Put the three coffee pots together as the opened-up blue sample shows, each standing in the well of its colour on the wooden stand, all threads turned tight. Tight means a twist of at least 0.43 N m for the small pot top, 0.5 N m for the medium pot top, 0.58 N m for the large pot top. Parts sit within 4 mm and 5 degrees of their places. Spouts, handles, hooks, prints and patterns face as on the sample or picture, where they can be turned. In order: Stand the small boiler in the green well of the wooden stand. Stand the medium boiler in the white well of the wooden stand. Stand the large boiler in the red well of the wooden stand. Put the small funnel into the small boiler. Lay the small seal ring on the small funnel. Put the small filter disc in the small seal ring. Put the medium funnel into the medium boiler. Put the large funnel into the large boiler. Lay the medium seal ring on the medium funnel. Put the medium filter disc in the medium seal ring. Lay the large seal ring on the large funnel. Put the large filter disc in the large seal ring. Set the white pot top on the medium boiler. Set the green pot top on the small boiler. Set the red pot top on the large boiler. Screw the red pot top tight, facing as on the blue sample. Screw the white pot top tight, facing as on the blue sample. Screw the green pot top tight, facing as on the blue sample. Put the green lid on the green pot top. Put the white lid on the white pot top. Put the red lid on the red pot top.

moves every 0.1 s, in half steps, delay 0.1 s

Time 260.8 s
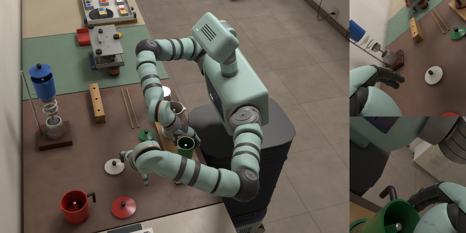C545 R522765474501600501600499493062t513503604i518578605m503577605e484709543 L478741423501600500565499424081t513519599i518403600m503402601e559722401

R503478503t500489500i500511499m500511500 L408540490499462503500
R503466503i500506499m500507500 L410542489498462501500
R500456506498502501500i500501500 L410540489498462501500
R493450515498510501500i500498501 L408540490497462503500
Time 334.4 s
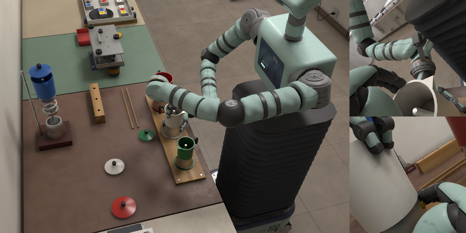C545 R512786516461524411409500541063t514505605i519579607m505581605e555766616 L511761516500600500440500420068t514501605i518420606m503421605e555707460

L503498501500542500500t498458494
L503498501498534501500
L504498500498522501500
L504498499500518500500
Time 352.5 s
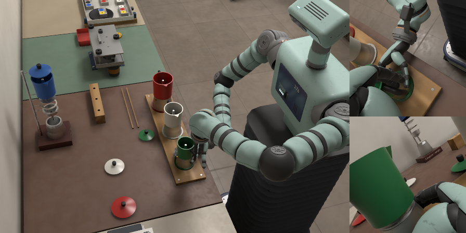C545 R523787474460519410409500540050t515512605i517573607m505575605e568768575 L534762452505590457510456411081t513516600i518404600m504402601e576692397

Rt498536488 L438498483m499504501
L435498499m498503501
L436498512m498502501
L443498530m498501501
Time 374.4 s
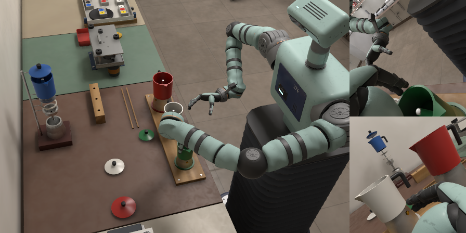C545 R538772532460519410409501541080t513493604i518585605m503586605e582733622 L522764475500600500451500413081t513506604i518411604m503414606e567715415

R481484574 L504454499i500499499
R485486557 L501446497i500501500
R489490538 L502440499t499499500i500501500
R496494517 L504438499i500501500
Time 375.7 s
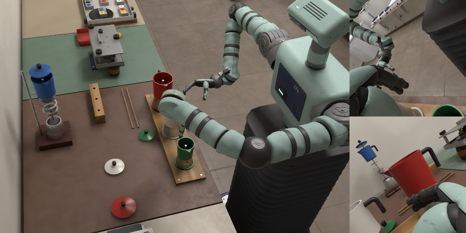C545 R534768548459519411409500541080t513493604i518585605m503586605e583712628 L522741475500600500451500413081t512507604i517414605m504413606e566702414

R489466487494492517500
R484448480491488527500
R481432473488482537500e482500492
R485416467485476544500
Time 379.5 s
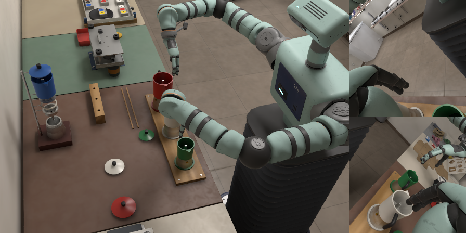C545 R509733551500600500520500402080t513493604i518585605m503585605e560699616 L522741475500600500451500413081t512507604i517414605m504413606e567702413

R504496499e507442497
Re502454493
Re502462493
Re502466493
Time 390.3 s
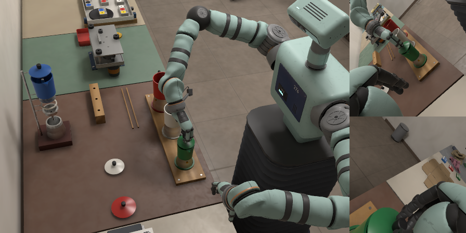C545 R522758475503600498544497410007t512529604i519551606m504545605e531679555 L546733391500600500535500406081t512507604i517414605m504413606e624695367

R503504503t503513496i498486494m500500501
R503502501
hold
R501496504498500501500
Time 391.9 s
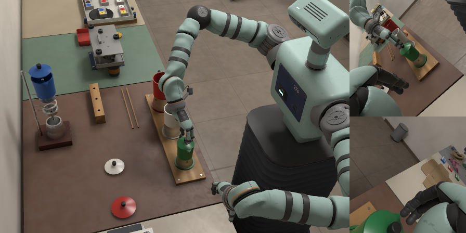C545 R521755475503600498544497410031t512517605i517561605m503560606e532679556 L546733391500600500535500406081t512507604i517414605m504413606e624695367

R495458526500504500500
R489462549500508500500
R481470574501508502500t501500500
R475476591503508501500
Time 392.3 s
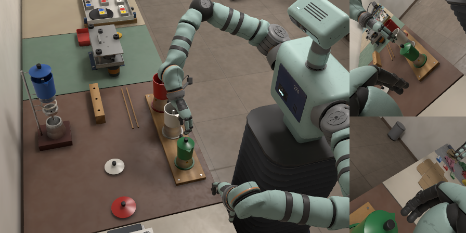C545 R519747483502600498541497409034t512516605i517562605m503563606e534673562 L546733390500600500535500406081t512507604i517414605m504413606e624695367

R473476596502508499500
R471476597500508500500
R471476599501508502500
R471478599503508501500
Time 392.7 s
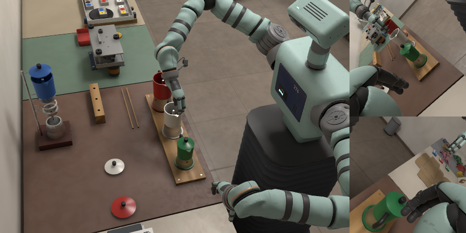C545 R513742504501600498535497406034t513516605i517562605m503563606e539671579 L546733391500600500535500406081t512507604i517414605m504413606e624695367

R471478599502508499500e529496553
R471476599503508501500e532494550
R471476599503508501500e530498544
R471478597503508501500
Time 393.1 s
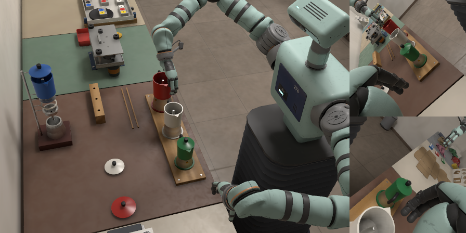C545 R507738525501600498529498404034t513516605i517562605m503563606e547670592 L546733391500600500535500406081t512507604i517414605m504413606e624695367

R474480589503508501500
R477482580502508499500
R481484563502508499500
R486488546503508501500
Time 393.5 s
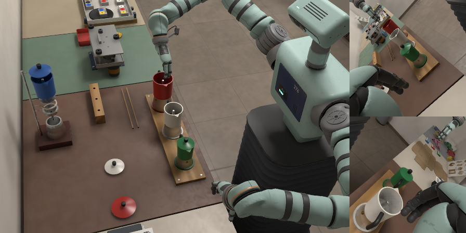C545 R501734544501600499522499403034t513516605i517562605m503563606e553671601 L546733391500600500535500406081t512507604i517414605m504413606e624695367

R494492524
R501494508
hold
R502498499
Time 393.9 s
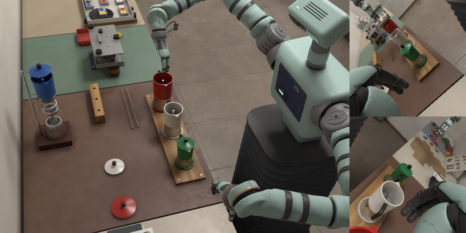C545 R500733549500600500520500402034t513516605i517562605m503563606e555671603 L546733391500600500535500406081t512507604i517414605m504413606e624695367

hold
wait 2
R504498499
hold
hold
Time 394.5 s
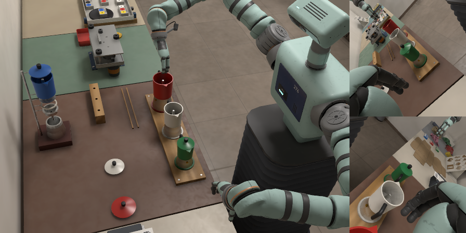C545 R500733548500600500520500402034t513516605i517562605m503563606e555671603 L546733391500600500535500406081t512507604i517414605m504413606e624695367

hold
B502498500
B507491500
R499498503 B515481500
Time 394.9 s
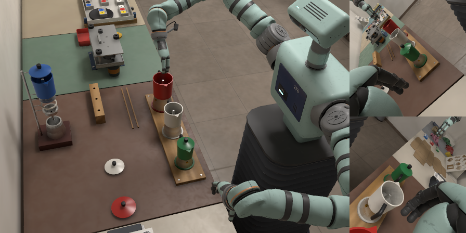C545 R500733548500600500520500402034t513516605i517562605m503563606e554671603 L546733391500600500535500406081t512507604i517414605m504413606e624695367

B523471501
B530463501
B534457500
B537453500
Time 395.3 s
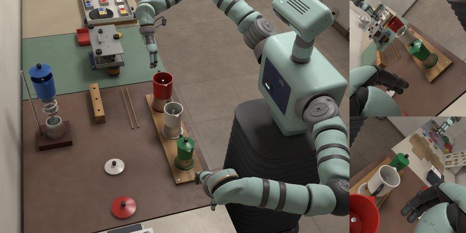C545 R485733559500600500520500402034t513516605i517562605m503563606e541671611 L531733401500600500535500406081t512507604i517414605m504413606e611696376

B538452501
B538453501
B535456501
B531461501
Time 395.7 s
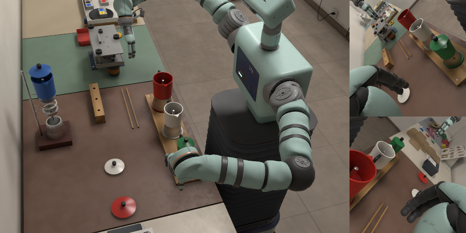C545 R462733574500600500520500402034t513516605i517562605m503563606e519671627 L509733417500600500535500407081t512507604i517414605m504413606e590695392

B526468500
B520476500
B512486500
hold
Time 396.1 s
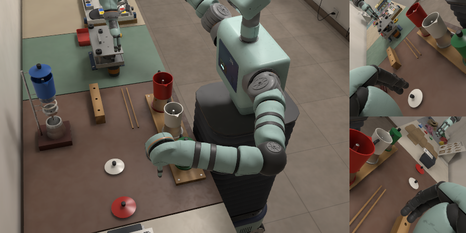C545 R447734584500600500520500402034t513516605i517562605m503563606e504671638 L495733427500600500536499407081t512507604i517414605m504413606e575695402

hold
hold
hold
hold
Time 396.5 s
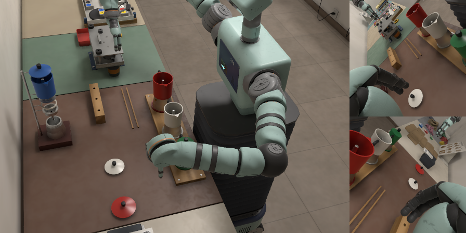C545 R449732583500600500521500402034t513516605i517562605m503563606e503671639 L496733426500600500536500407081t512507604i517414605m504413606e574695403

hold
hold
hold
hold
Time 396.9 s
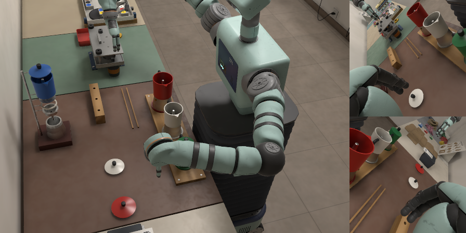C545 R447733584500600500520500402034t513516605i517562605m503563606e503671638 L495733427500600500536500407081t512507604i517414605m504413606e573695403

L494510511500498500500t500494501i500502500m500503500
L478524526t500488501i500508500m500509500
L465534537500498500500t500487501i500511500m500511500
L458542546500496500500t500489500i500511500m500511500
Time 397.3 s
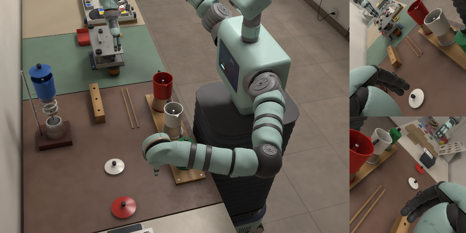C545 R448733583500600500520500402034t513516605i517562605m503563606e503671639 L492737430500600500537500407068t512500605i517420606m504419606e571697403

L452552555t500490500i500511500m500512500
L449558558501496502500t500490500i500511500m500512500
L447558559t500495500i500507500m500508500
L446560559499496503500t501491498i500504499m500503499
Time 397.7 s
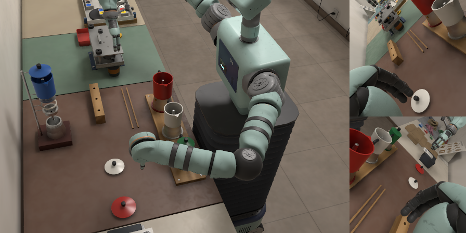C545 R448733584500600500520500402034t513516605i517562605m503563606e503671639 L480749442500600500539500408042t512488605i517433606m504433606e560705406

L444560562t500501500i500502500m500502500
L444560562501496502500t500500499m500501500
L446558559t501488498i500510499m500506499
L447558559499496503500t500498500i501502500m500502500
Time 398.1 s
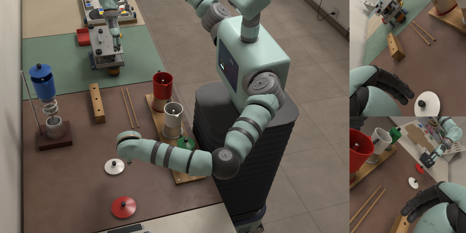C545 R448733584500600500520500402034t513516605i517562605m503563606e503671639 L468763456500600500541500409037t513485604i517436605m504436605e547714414

L450554555t500492499i500506499m500504499
L456548547500496500500t499505501i500497500m500499500
L465536537500496500500i500497500
L476526526499496503500
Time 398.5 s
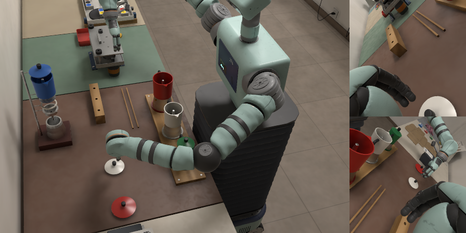C545 R448733584500600500520500402034t513516605i517562605m503563606e503671639 L457775467501600500543500410028t513480604i517441605m504439605e535722425

L490514514
L499502503
hold
hold
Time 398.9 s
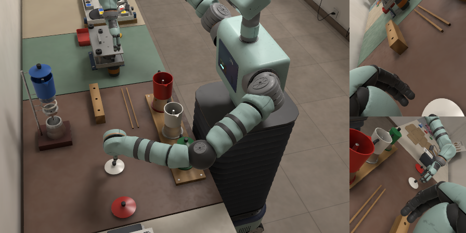C545 R448733584500600500520500402034t513516605i517562605m503563606e503671639 L454778470500600500545500411033t512483604i518438605m504438605e532724429

hold
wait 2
L503498497
hold
hold
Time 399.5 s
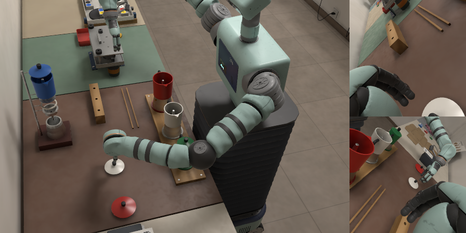C545 R448733584500600500520500402034t513516605i517562605m503563606e503671639 L454778470500600500545500411033t512483604i518438605m504438605e532724429

hold
L504510499
L504524499
L504530499
L504534499
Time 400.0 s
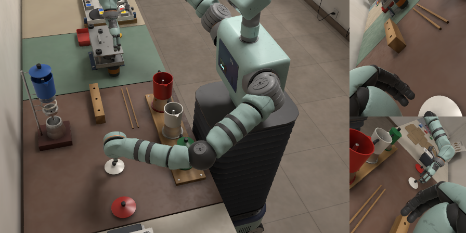C545 R448733584500600500520500402034t513516605i517562605m503563606e503671639 L454781470500600500545500411033t512483604i518438605m504438605e532726429

L504530499
L504520499
L504512499
L502506499
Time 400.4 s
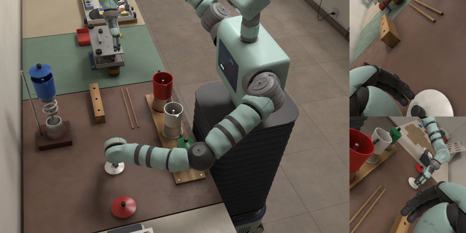C545 R448733584500600500520500402034t513516605i517562605m503563606e503671639 L455788469500600500545500411033t512483604i518438605m504438605e532729431

hold
hold
hold
Lt500494500i500504500m500504500
hold
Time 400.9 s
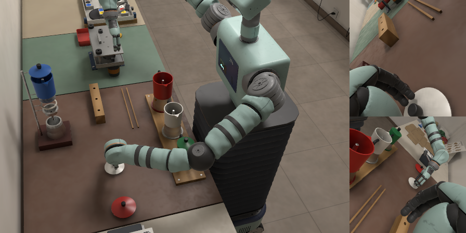C545 R448733584500600500520500402034t513516605i517562605m503563606e503671639 L454789469500600500545500411033t512483604i518438605m504438605e532730432

L504498499i500504500m500504500
Lt500496500i500504500m500504500
Lt500496500i500504500m500504500
Lt500496500i500504500m500504500
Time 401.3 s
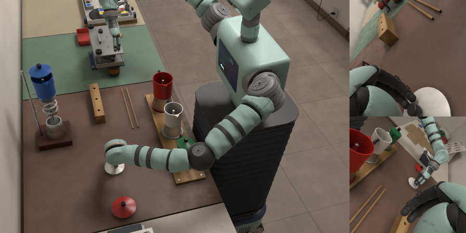C545 R448733584500600500520500402034t513516605i517562605m503563606e503671639 L455789469500600500545500411021t512477604i518443605m504443605e532730432

Lt500496500i500504500m500504500
Lt500496500i500504500m500504500
Lt500496500i500504500m500504500
Lm500504500
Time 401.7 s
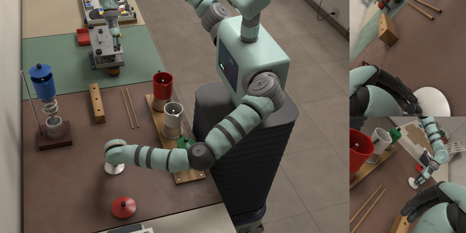C545 R448733584500600500520500402034t513516605i517562605m503563606e503671639 L455789469500600500545500411012t512473605i518447605m504448605e532730432

Lt500501500i500499500m500504501
Lm500502501
Lt501493498i500504499m500500499
Lt501488496i500508498m500501498
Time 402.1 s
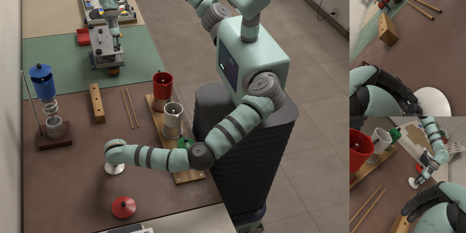C545 R448733584500600500520500402034t513516605i517562605m503563606e503671639 L455789469500600500545500411012t512474605i518447605m504451606e532730432

Lt501491498i500505499m500500499
Li499506498m500501499
L503492501t501491498i499507498m500502499
L503486501t501490497
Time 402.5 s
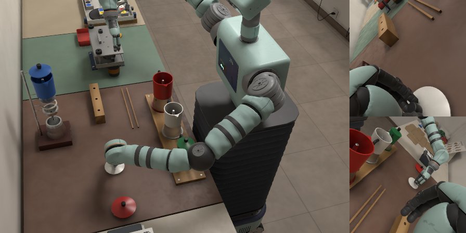C545 R448733584500600500520500402034t513516605i517562605m503563606e503671639 L455789469500600500545500411009t512471604i518448605m504451605e532730432

L504474499500502500500
L504460499500504500500i500508498
L504442500500508500500i500508497
L506424504500510500500
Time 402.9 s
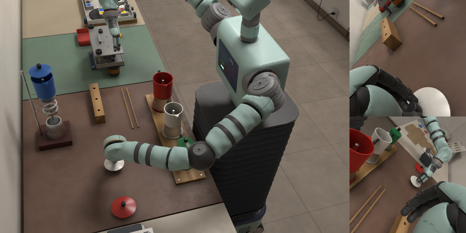C545 R448733584500600500520500402034t513516605i517562605m503563606e503671639 L455783469500600500543500410009t512470604i518448606m504451605e532727430

L521418516500508500500t502490497i499509497
L545422534502508499500
L562430549502510499500t502488496m500503499
L573442558500510500500t502487496i499510497
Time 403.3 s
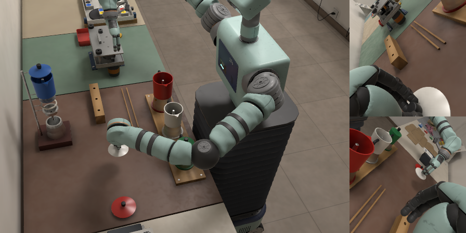C545 R448733584500600500520500402034t513516605i517562605m503563606e503671639 L461766475499600500536500407008t512470604i518448605m504451604e534719425

L577452562502510499500
L577456562501510497500
L577456562501510497500i499511496
L578454564502510499500
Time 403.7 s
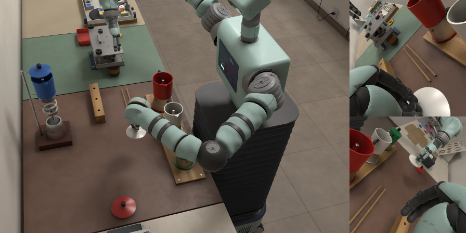C545 R448733584500600500520500402034t513516605i517562605m503563606e503671639 L477756488499600499529500404008t512470604i518448606m504451605e538714420

L578454564502510499500
L580454564501510497500
L580456564501510497500
L579456566502510499500
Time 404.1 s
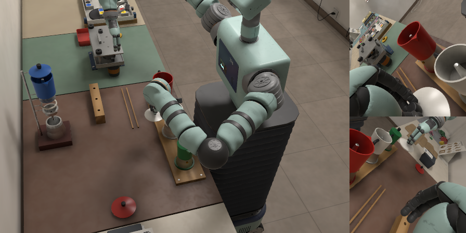C545 R448733584500600500520500402034t513516605i517562605m503563606e503671639 L494746502499600500522500403008t512470605i517448605m504451605e539710419

L575466561502510499500
L568488555501508497500
L550512541502508499500
L527532520502510499500
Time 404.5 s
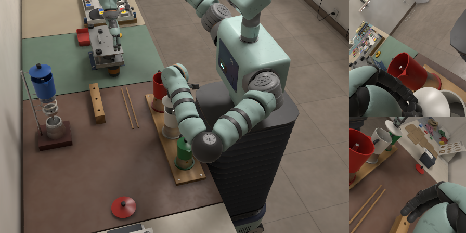C545 R448733584500600500520500402034t513516605i517562605m503563606e503671639 L510742515500600500516500401008t512470605i517448605m504451604e534708422

L511532506500508500500
L504514500500504500500
L504500499
hold
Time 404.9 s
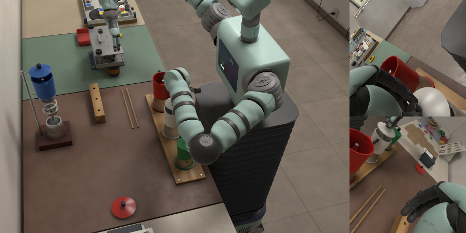C545 R448733584500600500520500402034t513516605i517562605m503563606e503671639 L511747516500600500511500401008t512470605i517448605m504451604e533711424

hold
L499512496502500499500
L498524494
L499522496502500499500
L501514497
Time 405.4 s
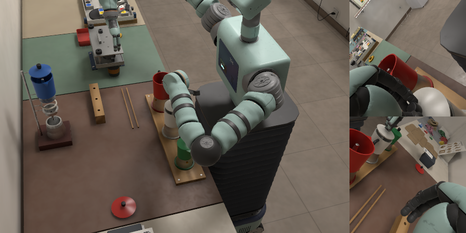C545 R448733584500600500520500402034t513516605i517562605m503563606e503671639 L511750516500600501511501401008t512470605i517448605m504451604e534714423

L502508499
L502504499
L504502499
hold
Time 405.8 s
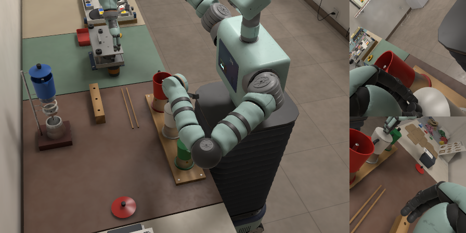C545 R448733584500600500520500402034t513516605i517562605m503563606e503671639 L511753516501600501511501401008t512470605i517448605m504451604e535716423

hold
L502496499t501491497i500508498m500501500
Lt500497499i500503499
L504494499t500501500i500499500m500499500
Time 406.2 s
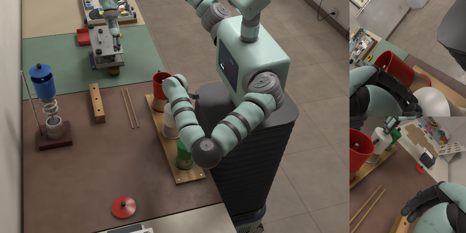C545 R448733584500600500520500402034t513516605i517562605m503563606e503671639 L511753516501600501511501401008t512470605i517448606m504451605e535716423

L504494499t500501500
L502494499t500502500i500498500m500498500
L502494499t500502500i500498500m500497500
L502486499t500506500i500495500m500494500
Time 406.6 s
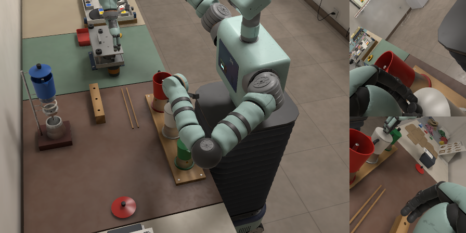C545 R448733584500600500520500402034t513516605i517562605m503563606e503671639 L511752516501600501511501401012t512473605i518446606m503450605e535715423

L504478499t501511500i500490500m500489500
L504468499t501509500i500493500
L501458497
L498450488500492500500
